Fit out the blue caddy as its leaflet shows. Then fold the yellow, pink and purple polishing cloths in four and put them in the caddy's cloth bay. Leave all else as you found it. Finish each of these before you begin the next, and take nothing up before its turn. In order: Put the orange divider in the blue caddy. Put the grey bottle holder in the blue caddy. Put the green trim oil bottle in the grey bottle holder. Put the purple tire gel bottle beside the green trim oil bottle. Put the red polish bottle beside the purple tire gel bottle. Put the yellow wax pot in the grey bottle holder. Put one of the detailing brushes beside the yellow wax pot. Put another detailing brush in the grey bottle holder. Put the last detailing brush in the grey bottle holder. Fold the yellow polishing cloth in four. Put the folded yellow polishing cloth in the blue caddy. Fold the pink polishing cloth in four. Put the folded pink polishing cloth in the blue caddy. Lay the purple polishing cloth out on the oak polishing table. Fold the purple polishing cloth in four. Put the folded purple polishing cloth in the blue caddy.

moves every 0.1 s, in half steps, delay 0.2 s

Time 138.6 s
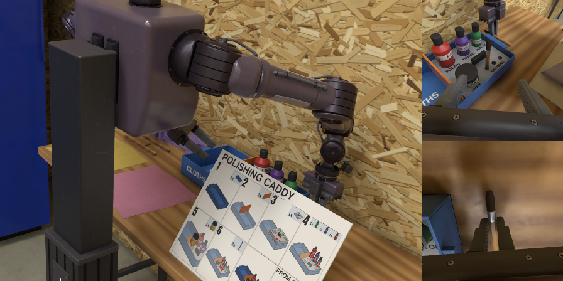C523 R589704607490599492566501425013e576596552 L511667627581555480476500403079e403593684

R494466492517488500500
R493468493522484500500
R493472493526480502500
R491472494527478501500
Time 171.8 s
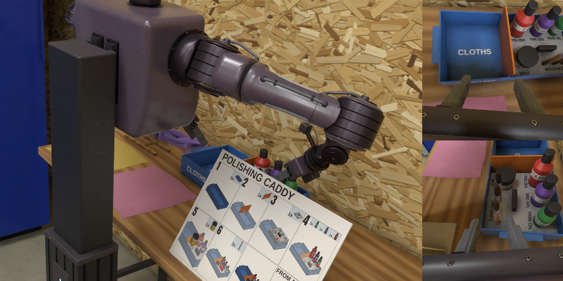C523 R557670601449571548570502571040e572589500 L501670654550584520552489415067e408587687

R490466492485502486500 L480504535493468519500
R487468495485504486500 L480504535493468519500
R483472497485504486500 L479504533492468517496
R478478503487502487500 L479502529491468516500
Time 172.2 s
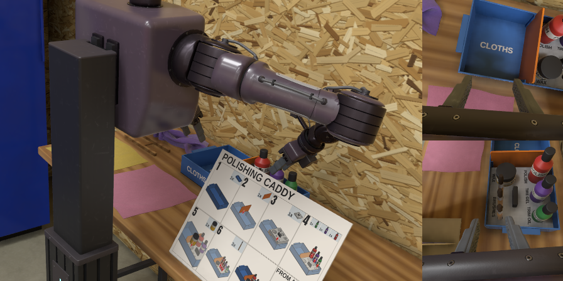C523 R556663599459581541573502569040e572586499 L498671663533591526572494431063e418586690

R472484509488502489500 L478502525492468513500
R467492515488502489500 L478504517492468510500e524486503
R460496520488502489500 L479504512493468507496e522478504
R457500522489502491500 L478502507491466504500e511478502
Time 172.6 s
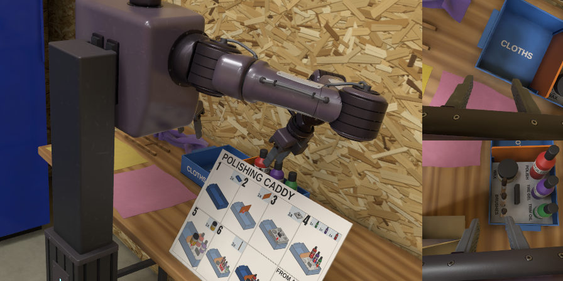C523 R550659601467589533574502567040e575586505 L493672668517595525587497451059e423584690

R454504524489502491500 L478502503491466501500e504480502
R455506526489502491500e517502575 L478504500490466500500e501480502
R455506526490502490500 L477504499490466500496e497482502
R455504526490502490500 L478502500490466500500e491490501
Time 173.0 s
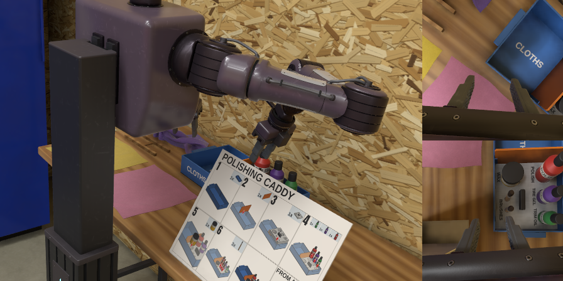C523 R541660607475593526575502566040e579587519 L489673670509597522597496475055e424579691

R452504525489502491500 L480502499490466500500
R452504525489502491500e499492595 L480504499491466501500
R455504526490502490500e495476593 L477504499491466501496
R455504523490502490500e490470592 L477502499492466498500
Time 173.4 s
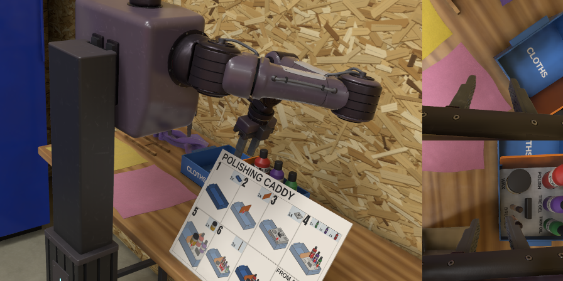C523 R531662613482597518577502564040e580586538 L485674670504599516600495502051e422578691

R454504524490502490500e482468594 L480502499492466498500
R454504524489504491500e475468592 L481502496490466500500
R455504523489504491500e467468590 L481502496490464500496
R456504525489502491500e460464587 L482504498490466500500
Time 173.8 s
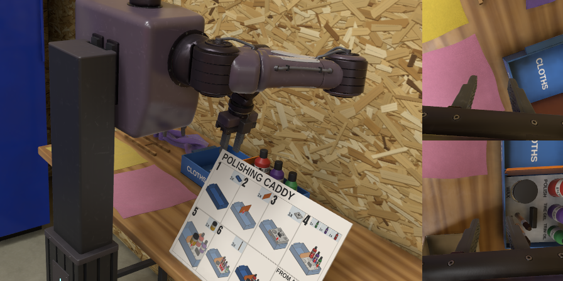C523 R521663619490599511578501562040e576579559 L480674670501600510596496528047e416579690

R458504524492502491503e455464579 L482504498491468501500
R462502519493502493500e452466569 L484500498493470500500
R468500514493502493500e454470558 L488500496494476499500
R478502510494500495500e465476541 L489500495496482501500
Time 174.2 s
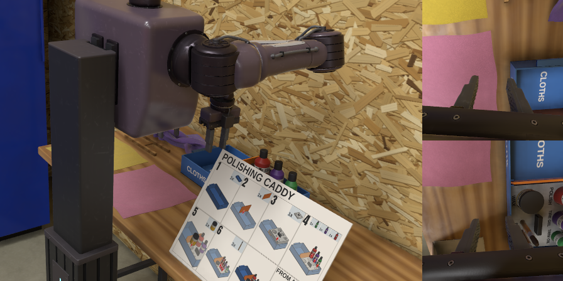C523 R512664625497600503579500561042e566572577 L476675670500600503585499552043e412579689

R485502506496500498500e474482525 L492500496496488501500
L498498497497494499500
R499498498 L501498497500498500500
hold
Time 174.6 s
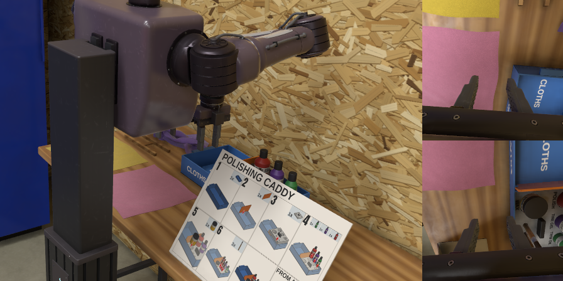C523 R508664627500600500580500560043e560567583 L474676670500600499580500560043e409580688

hold
hold
R498498497
hold
R501498494
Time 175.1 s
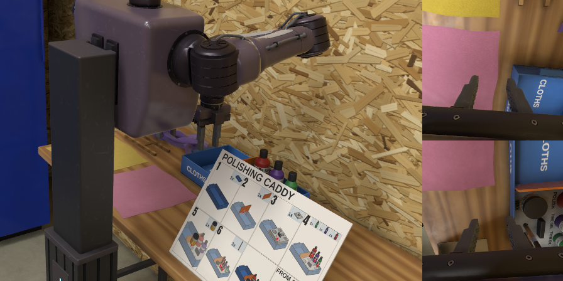C523 R508664627500600500580500560043e560567583 L475676670500600500580500560043e409580688

hold
hold
hold
hold
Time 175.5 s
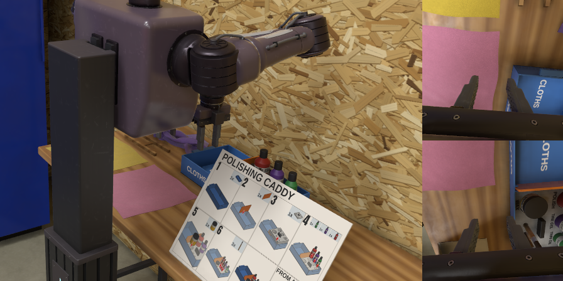C523 R508664627500600500580500560043e561567583 L475676670500600500580500560043e409580688

B500502500
B498507500
B496515500
B494522500
B492530501
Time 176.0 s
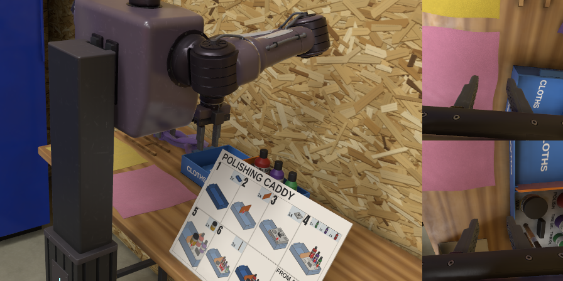C523 R507664628500600500580500560043e558567585 L474676671500600500580500560043e406580690

B491536501
B490542501
B488546501
B487550500
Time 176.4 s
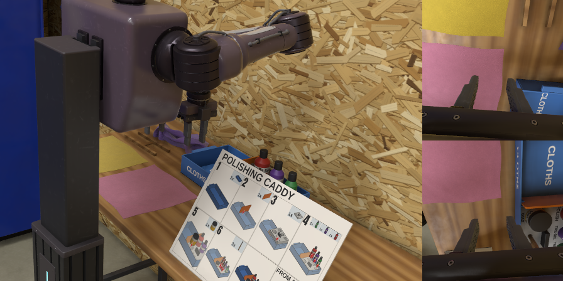C523 R494664636500600500580500561043e544567594 L461676679500600500580500560043e392580698

B486553500
B486555501
B485555501
B485555501
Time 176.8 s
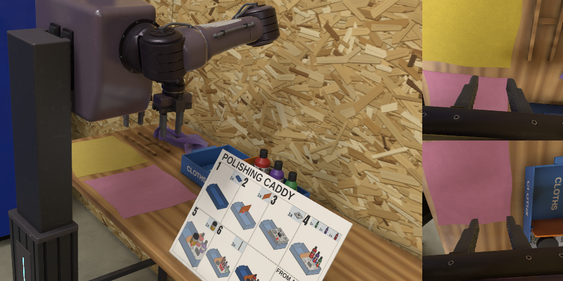C523 R474664649500600500579500561043e524567607 L441676692500600500580500561043e372580711

B486554501
B487552501
B488548500
B489543500
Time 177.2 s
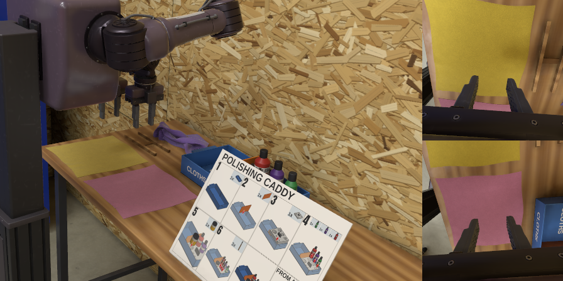C523 R455664661500600500579500561043e508567618 L421676704500600500579500561043e356580722

B490538501
B491533501
B493526500
B495519500
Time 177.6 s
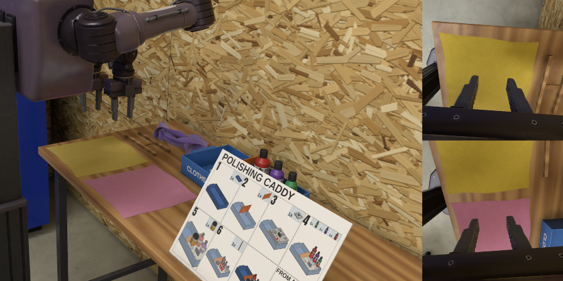C523 R436664673500600500579500561043e488567631 L402676716500600500579500561043e336580735

B497511500
R502500496
hold
hold
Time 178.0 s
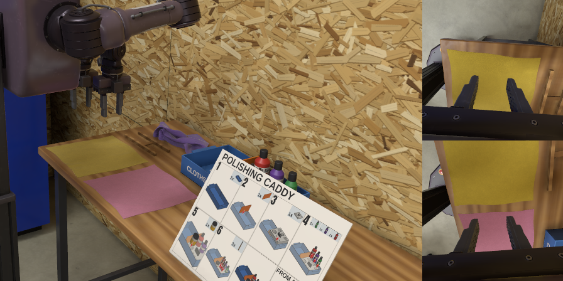C523 R429664677500600500579500561043e483567633 L396676721500600500579500561043e331580738

hold
hold
hold
hold
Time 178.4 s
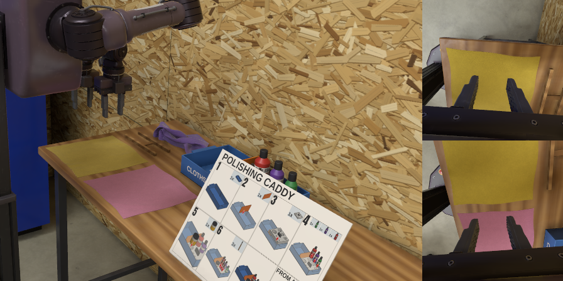C523 R431664677500600500579500561043e483567634 L397676720500600500579500561043e330580737

hold
hold
R502510496 L502508496
R501522497 L501518497
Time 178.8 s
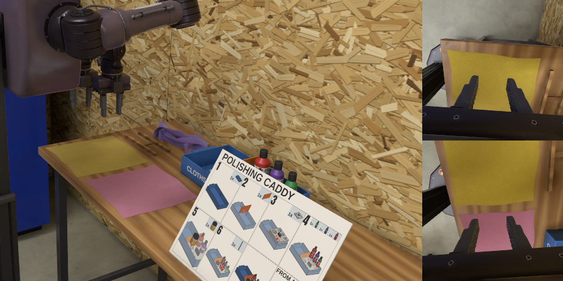C523 R430664677500600500579500561043e483567634 L396676720500600500579500561043e330580737

R499536498 L501528497
R501548497 L502538496
R501562494 L504548495
R502570496 L506556494
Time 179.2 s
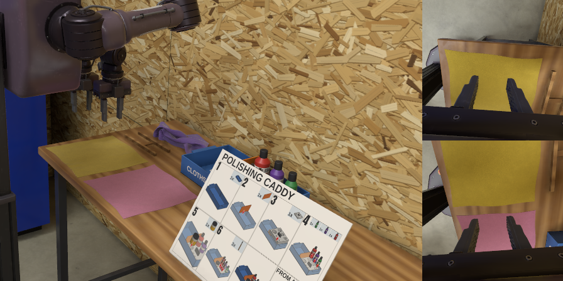C523 R430671677500600500579500561043e482572635 L397681720500600500579500561043e333583738

R502574496 L507560496
R502574496e488540511 L507558496
R502572496e488540508 L504554495502502499500
R502568496502502499500e491542504 L501548494
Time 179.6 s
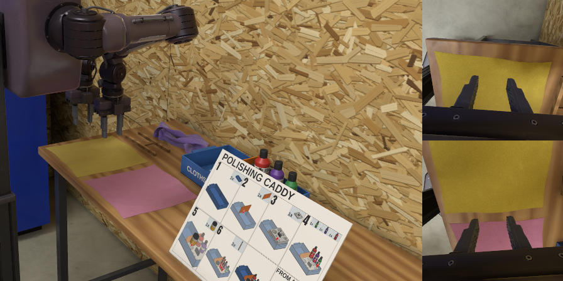C523 R430687677500600500579500561043e480582637 L398694720499600500579501561043e338588739

R501560494e489536505 L502540496
R501550497e489530505 L502532496
R501540497501500502500e489524505 L501524497
R501534497e493524500 L501518497
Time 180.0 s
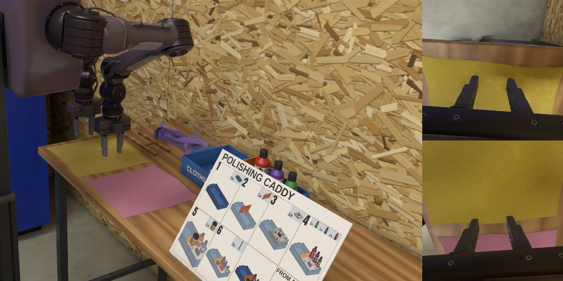C523 R431701677500600500580500560043e478590639 L399704719500600500580500560043e341592738

R501524497e492516503 L499514496
R499516496e494512502 L501510497
R501510497 L499506498
R499506498 L499504498
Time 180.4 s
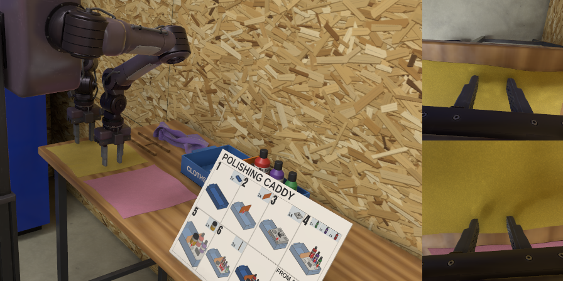C523 R431708677500600500580500560043e476593639 L399708719500600500580500560043e343594738

hold
R501500497 L501500497
hold
hold
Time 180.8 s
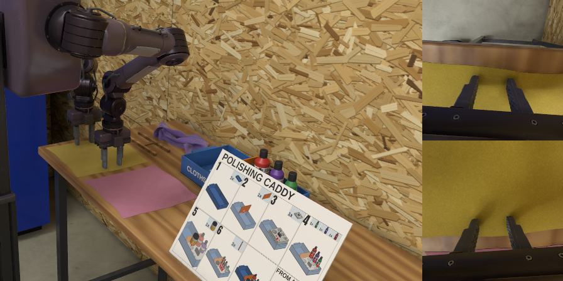C523 R431710677500600500580500560043e476595639 L399710719500600500580500560043e343594738

hold
hold
hold
L501496497
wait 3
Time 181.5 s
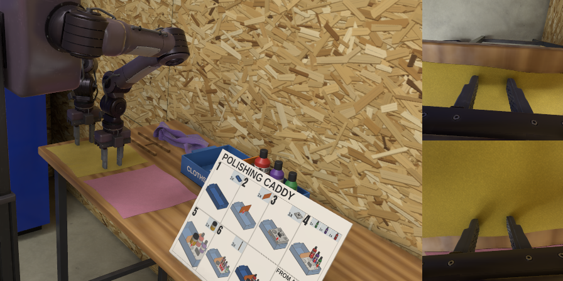C523 R431710677500600500580500560043e476595639 L399710719500600500580500560043e343594738

R499500498 L501500497
R499502498 L501502497
R501504497 L499504498
R501504497500500500497 L499504498
L499504498500500500497
R501506497
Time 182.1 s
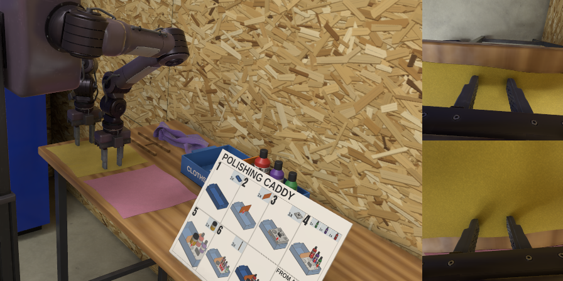C523 R431710677500600500580500560043e476595639 L399710719500600500580500560043e343594738

R501504497500500500496 L499502498
L499502498500500500508
R499504496500500500497 L499504498500500500496
hold
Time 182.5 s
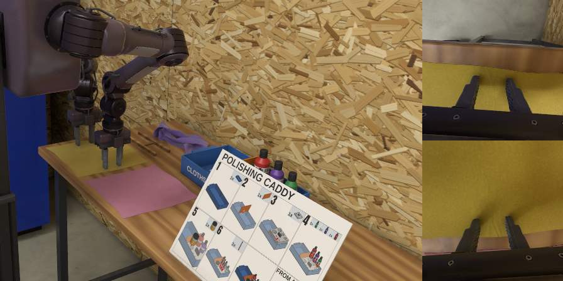C523 R431710677500600500580500560039e476595639 L399710719500600500580500560041e343595738

L499502498
hold
hold
hold
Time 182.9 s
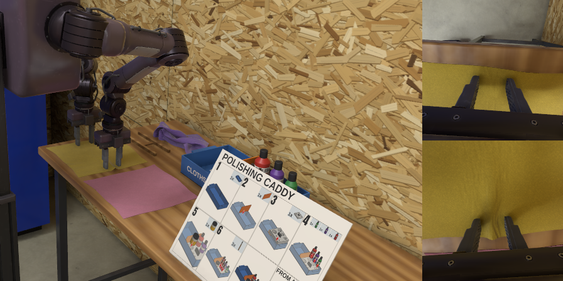C523 R431710677500600500580500560036e476595639 L399710719500600500580500560037e343595738

R499504496500500500496 L499502498500500500495
hold
R499504496500500500496
hold
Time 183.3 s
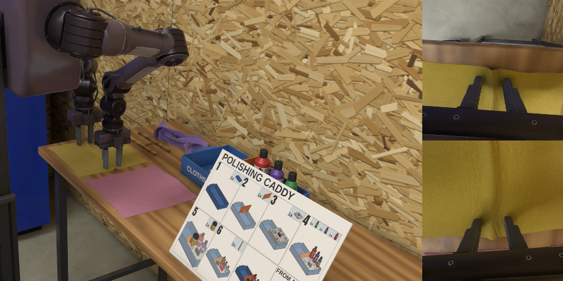C523 R431710677500600500580500560036e476595639 L399710719500600500580500560032e343595738

hold
hold
R501504497500500500494 L499504498500500500495
hold
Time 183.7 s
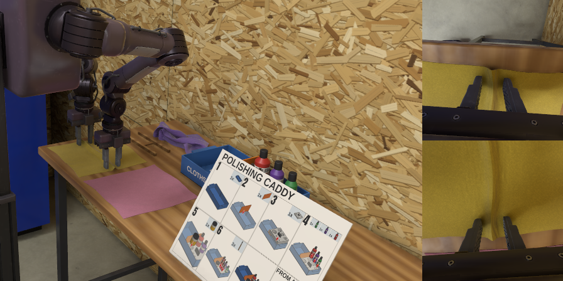C523 R431710677500600500580500560033e476595639 L399710719500600500580499560032e343595738

L499502498
hold
hold
hold
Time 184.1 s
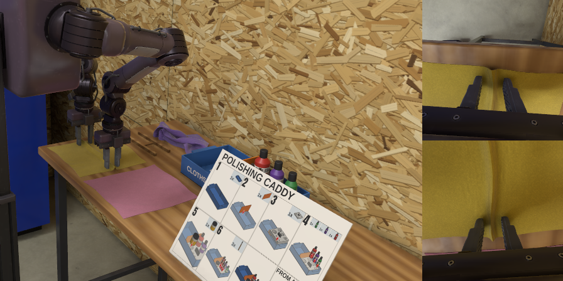C523 R431710677500600500580500560027e476595639 L399710719500600500580499560027e343595738

R501504497500500500496 L499504498500500500495
hold
L498502497
hold
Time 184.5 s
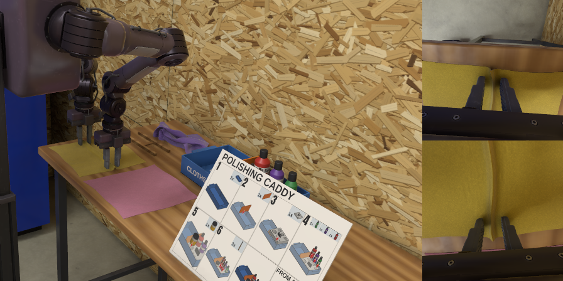C523 R431710677500600500580500560027e476595639 L399710719500600500580499560023e343595738

hold
hold
R499504496500500500494 L499504498498498501495
hold
L499502498501500502500
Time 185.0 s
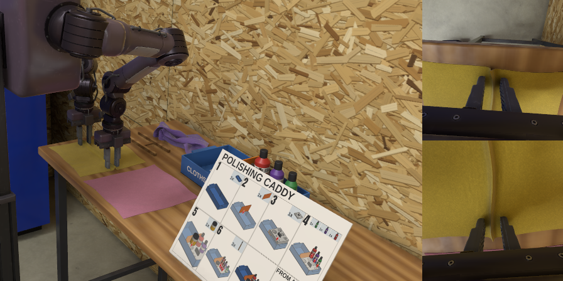C523 R431710677500600500580500560018e476595639 L399710719500600500580500560022e343595738

hold
L499502498500500500500
L498502497
R499504496501500502496 L498502497500500500495
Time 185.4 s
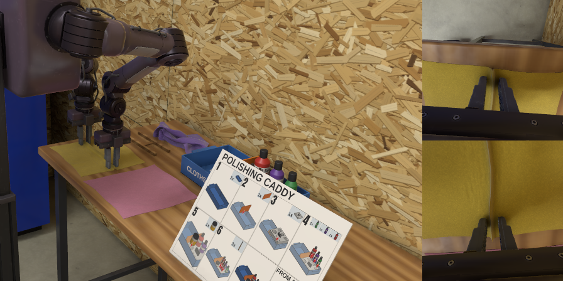C523 R431710677500600500580500560018e476595639 L399710719500600500580500560017e343595738

hold
hold
hold
hold
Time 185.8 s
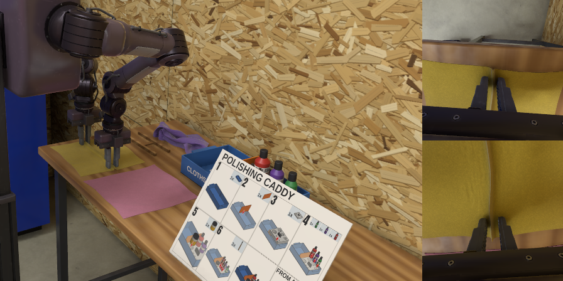C523 R431710677500600500580500560018e476595639 L399710719500600500580500560013e343595738

hold
R499506496500500500495 L498504497500500500496
hold
R499504496 L498502497
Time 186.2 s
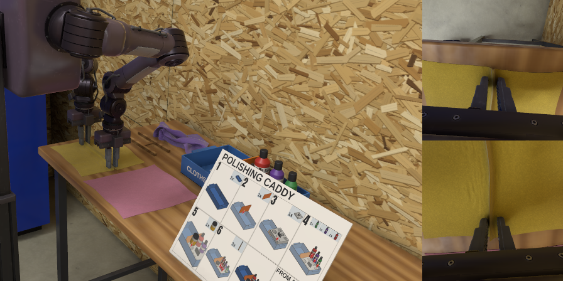C523 R431710677500600500580500560009e476595639 L399710719500600500580500560013e343595738

hold
hold
hold
R501504497500498500497 L499504498500500500497
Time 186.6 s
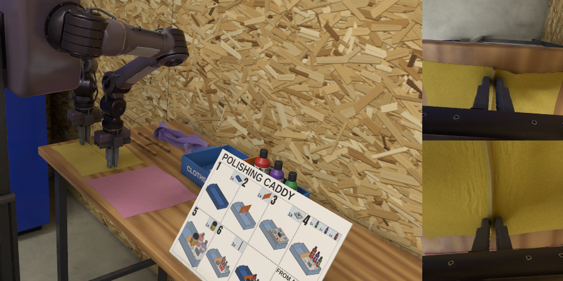C523 R431710677500600500580500560009e476595639 L399710719500600500580500560009e343595738

hold
R501504497500500500500 L499502498500500500504
hold
R501504497500500500503
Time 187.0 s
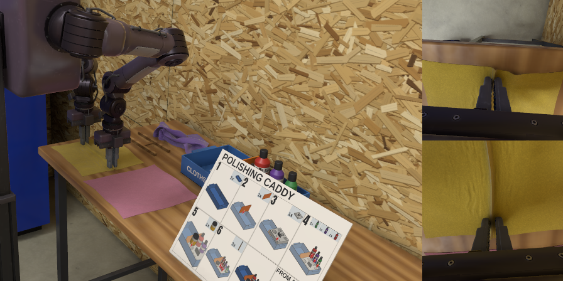C523 R431710677500600500580500561006e476595639 L399710719500600500580499560003e343595738

L499504498
R501504497500500500495 L499504498500500500495
hold
L499502498
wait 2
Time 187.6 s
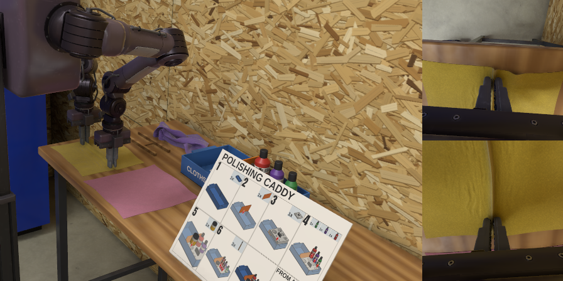C523 R431710677500600500580500560002e476595639 L399710719500600500580500560004e343595738

L499504498
hold
hold
L499502498
R501506497
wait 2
R501500497 L499498498
R501496497 L499492498
R501488497 L499484498
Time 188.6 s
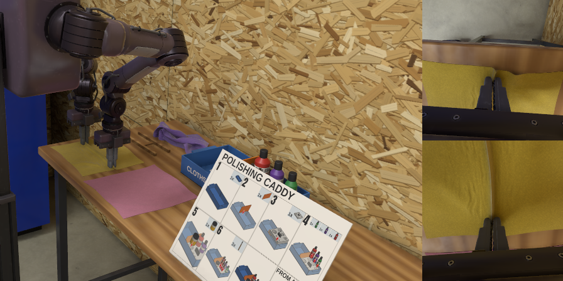C523 R431710677500600500580500560002e476595639 L399710719500600500580500560002e343595738

R501478497502500499500 L501478497
R502470496 L501470497499500503500
R504464499 L503464501
R508458502 L507458503
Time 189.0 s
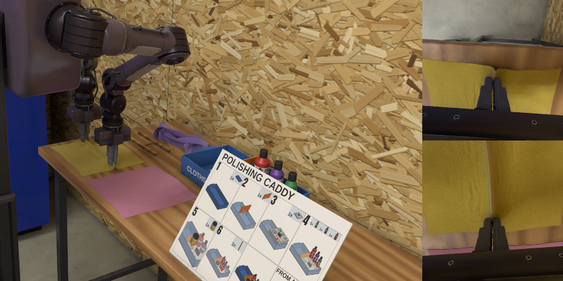C523 R431706677500600501580500560002e477593638 L399706719500600500580500560002e342593738

R509456503 L508456504
R512454507 L512454507
R514452507e511466495 L513452508
R516450509e508464497 L516450509
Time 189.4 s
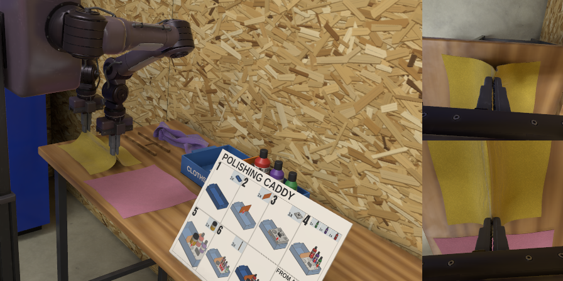C523 R433696678500600501580500560002e480587637 L401696721500600500580501560002e340589739

R517452511502500499500e508466494 L518450512502500499500
R521456513502500496500 L522454514503500498500
R526460517504500495500 L524460515504500495500
R529464519504500495500 L529464519506500494500
